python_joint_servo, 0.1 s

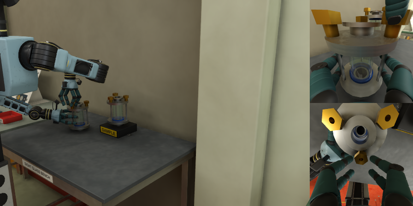R joints 69 14 -80 90 -103 97 -21, 413 3 174, -14 -2 -99, 8 -100 0, 36, tips 18 -26 131, 19 27 131, -19 25 131, -19 -25 131. L joints 21 39 -70 88 -143 -17 -90, 470 23 74, 60 -78 -16, -79 -61 0, 84, tips 19 49 131, 19 -51 132, -19 -51 132, -19 49 131. Torso joints 840. Base. Camera -738 -1191 617, 84 48 -27, 50 -87 0
right.servo_j([1.201, 0.252, -1.405, 1.568, -1.805, 1.687, -0.368])
right.gripper.move(0.036)
right.move_thumb(0.018, -0.026, 0.131)
right.move_index(0.019, 0.027, 0.131)
right.move_middle(-0.019, 0.025, 0.131)
right.move_ring(-0.019, -0.025, 0.131)
left.servo_j([0.366, 0.689, -1.213, 1.543, -2.499, -0.305, -1.564])
left.gripper.move(0.084)
left.move_thumb(0.019, 0.049, 0.131)
left.move_index(0.019, -0.051, 0.132)
left.move_middle(-0.019, -0.051, 0.132)
left.move_ring(-0.019, 0.049, 0.131)
torso.move(0.840)
base.move(0.000, 0.000, 0.000)

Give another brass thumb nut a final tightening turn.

right.servo_j([1.237, 0.258, -1.379, 1.581, -1.776, 1.720, -0.409])
left.servo_j([0.356, 0.687, -1.201, 1.548, -2.495, -0.297, -1.573])
left.gripper.move(0.069)
left.move_thumb(0.019, 0.030, 0.132)
left.move_index(0.018, -0.020, 0.131)
left.move_middle(-0.020, -0.021, 0.131)
left.move_ring(-0.020, 0.024, 0.131)
